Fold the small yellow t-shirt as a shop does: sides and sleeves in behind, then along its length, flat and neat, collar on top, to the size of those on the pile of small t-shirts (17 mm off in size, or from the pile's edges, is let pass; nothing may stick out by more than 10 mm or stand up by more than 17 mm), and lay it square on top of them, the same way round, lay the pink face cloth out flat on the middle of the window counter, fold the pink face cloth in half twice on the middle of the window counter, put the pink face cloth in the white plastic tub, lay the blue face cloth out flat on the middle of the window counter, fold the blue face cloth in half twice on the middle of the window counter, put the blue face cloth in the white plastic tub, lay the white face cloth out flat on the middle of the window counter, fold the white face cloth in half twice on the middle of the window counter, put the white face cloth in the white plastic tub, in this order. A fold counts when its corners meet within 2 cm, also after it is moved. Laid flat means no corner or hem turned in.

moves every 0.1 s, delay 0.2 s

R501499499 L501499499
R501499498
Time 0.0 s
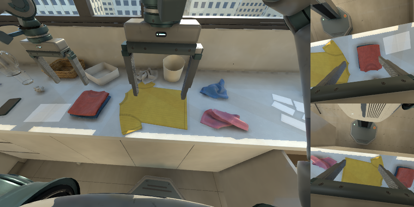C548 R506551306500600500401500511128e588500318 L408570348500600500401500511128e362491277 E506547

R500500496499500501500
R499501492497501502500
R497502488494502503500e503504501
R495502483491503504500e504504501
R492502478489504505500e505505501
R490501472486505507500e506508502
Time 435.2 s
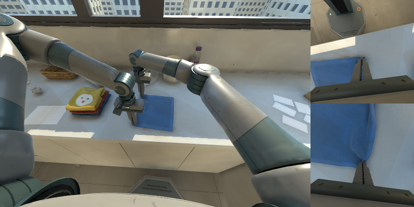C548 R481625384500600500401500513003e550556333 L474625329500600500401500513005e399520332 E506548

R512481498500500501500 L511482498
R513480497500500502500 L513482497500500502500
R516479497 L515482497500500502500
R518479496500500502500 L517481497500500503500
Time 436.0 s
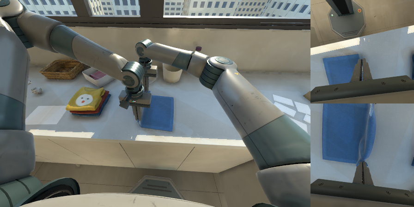C548 R490613383496600501401496513003e562550334 L482614328496600501401496513005e408511333 E506548

R526488495500500506500e538498497 L525488495501500506500e541486505
R528491495501500508500 L526491495501500507500e547487505
R529493495501500508500 L526494495501500508500
R529497495501500509500 L526497495501500509500
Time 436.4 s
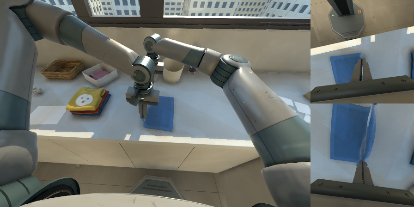C548 R497607382492600501401492513003e574548333 L489608327491600501401491513005e419506334 E506548

R527502495501500509500 L525502495501500509500
R526508495501500509500 L524507495502500509500
R525512496501500509500 L523512496502501508500
R524515496501500508500 L521514496502500508500
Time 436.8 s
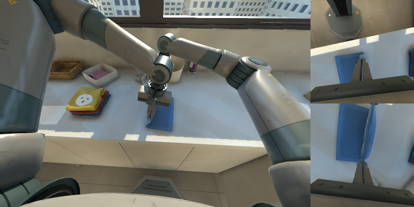C548 R507606380482598503403482513003e589550331 L497607325481598502403481513005e435502335 E506548

R523515496501500508500 L520514496501500508500
R521515496501500508500 L519514496501500508500
R520514496501500508500 L518514496502500508500
R518515496501500508500 L517514496502500508500
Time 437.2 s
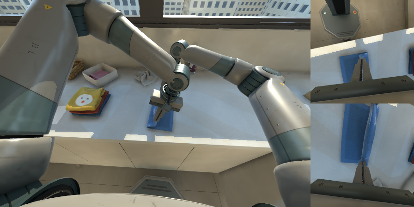C548 R515611379472596504405472512003e601557326 L505612324472596504405471512005e452505336 E506548

R516514497501500508500 L515513497502500507500
R515515497501500507500 L514513497501500506500
R513514497501500506500 L512512498501500506500
R512513497501500505500 L510512497501501505500
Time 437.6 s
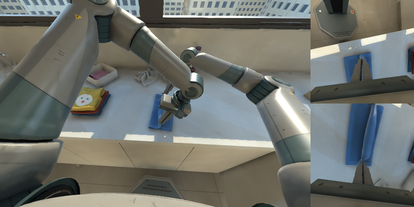C548 R521616378463593505408463512003e611564321 L511617323463593506408462512005e466509336 E506548

R510512497500500505500 L510511497501501505500
R510511498500500504500 L509510498501500504500
R508511498500500504500 L508510498501500504500
R506508499 L505508498
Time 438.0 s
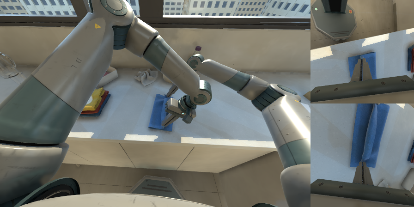C548 R526621378457590506411457512003e617569317 L515621323457590507411456512005e475513335 E506548

R503505499
L500501499
R499499499501500500500 L499500499500500500500
hold
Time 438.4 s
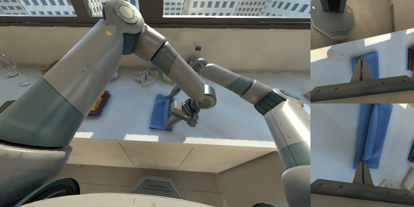C548 R528624377454588506412453512003e620572314 L517624322454588508412453511005e480516334 E506548

hold
hold
L499499499
R498499499
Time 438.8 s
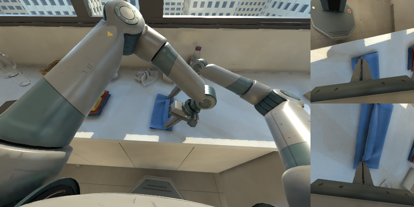C548 R528624377454588507412453512003e620573314 L517624322454588507412453511005e481516334 E506548

R497499499 L497499499
R497499500
hold
hold
L499499499
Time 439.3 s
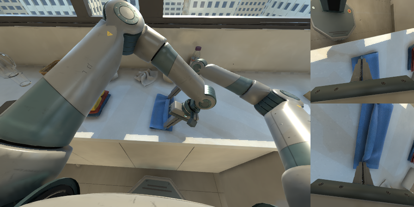C548 R528624377454588507412453512003e620573314 L517624322454588507412453511005e480516334 E506548

hold
R499499499500500500510 L499499499500500500510
R499499499499500498507 L500499499499500498505e496498501
R501498498499500494509 L501498499499500494505
R503497498499500490500 L503497499498500490500
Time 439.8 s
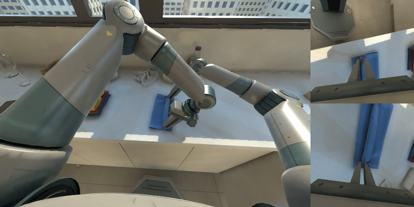C548 R528624378454588506412453512011e620573314 L517624322454588507412453512015e480516334 E506548

R504497498499500488512 L504497499498500489516
R506498498498500488500e487484511 L506498498498499488500
R507498498498500488500e488483510 L507498498498499488500
R509499498499500489500 L509499498498500489500
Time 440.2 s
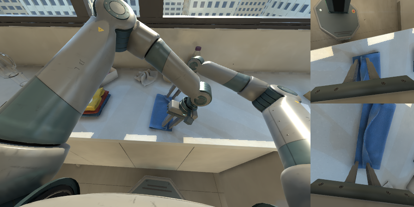C548 R529624377463593505408463512029e617569317 L518623322463593505408462512030e475514336 E506548

R511498498499500489500 L511499497499500490500
R514499498499500490500 L514499497499500490500
R516499497499500491500 L516499497499500491500
R517500496499500491500 L517500497499500491500
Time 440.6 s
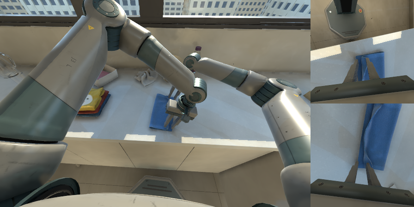C548 R533623377475597503404475513029e614564319 L522623321475597504404475513030e469514337 E506548

R517500497499500491500 L517501497499500491500
R515499497499500491500 L515500497499500491500
R512500497499500491500 L512500497499500491500
R508497498499500492500 L508497498499500492500
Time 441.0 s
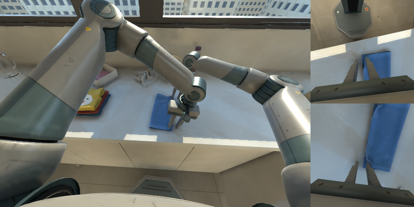C548 R539624376485599502402485513029e614561320 L528624321485599502402485513030e466516338 E506548

R505493498499500493500 L505493498499500493500
R503485499499500495500 L503486499499500494500
R502479498499500495500 L501479499500500495500
R500472499499500496500 L501472499500500496500e485484497
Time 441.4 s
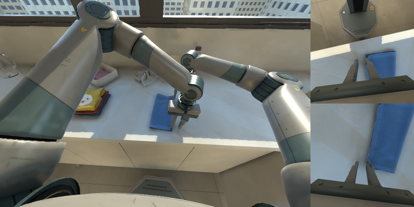C548 R542623376494600501401494513029e612558321 L531622320494600501401494513030e463516339 E506548

R500466499500500496500 L500467499500500496500e484483496
R499471499500500497500 L500471499e487484496
R499481499 L499482499
hold
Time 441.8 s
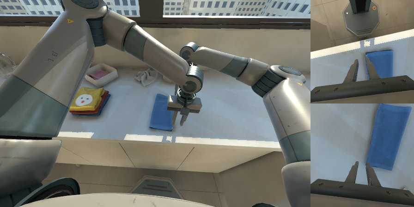C548 R542614376499600500401499513029e610553323 L532613320499600501401499513030e458512339 E506548

hold
R500499499
hold
R499498498500499500500 L498499499500501500500
